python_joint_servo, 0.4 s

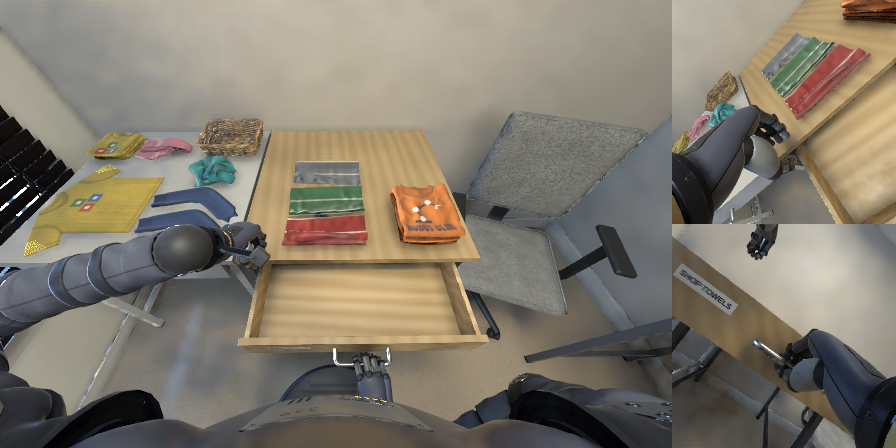R joints 12 26 -119 91 -82 -104 118, 219 -61 701, 77 12 -63, 62 11 78, 0, tips 15 49 121, 23 53 124, 4 49 122, -11 48 120, -25 56 109. L joints 46 63 -63 142 34 -80 66, 405 188 922, 0 0 -100, -99 15 0, 29, tips 15 -25 124, 21 -69 125, 4 -69 126, -12 -69 122, -27 -71 109. Torso joints 702. Base. Head 0 52. Camera 126 0 1406, 61 0 -79, 0 -100 0
right.servo_j([0.211, 0.445, -2.069, 1.591, -1.423, -1.812, 2.051])
right.gripper.move(0.000)
right.move_thumb(0.015, 0.049, 0.121)
right.move_index(0.023, 0.053, 0.124)
right.move_middle(0.004, 0.049, 0.122)
right.move_ring(-0.011, 0.048, 0.120)
right.move_little(-0.025, 0.056, 0.109)
left.servo_j([0.795, 1.092, -1.100, 2.475, 0.594, -1.400, 1.147])
left.gripper.move(0.029)
left.move_thumb(0.015, -0.025, 0.124)
left.move_index(0.021, -0.069, 0.125)
left.move_middle(0.004, -0.069, 0.126)
left.move_ring(-0.012, -0.069, 0.122)
left.move_little(-0.027, -0.071, 0.109)
torso.move(0.702)
base.move(0.000, 0.000, 0.000)
head.move(0.001, 0.909)

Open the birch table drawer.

right.servo_j([0.176, 0.436, -2.071, 1.553, -1.482, -1.834, 2.053])
right.move_thumb(0.021, 0.075, 0.106)
right.move_index(0.020, 0.033, 0.114)
right.move_middle(0.005, 0.047, 0.121)
right.move_little(-0.025, 0.055, 0.109)
left.servo_j([0.792, 1.094, -1.102, 2.476, 0.590, -1.399, 1.149])
head.move(-0.001, 0.908)
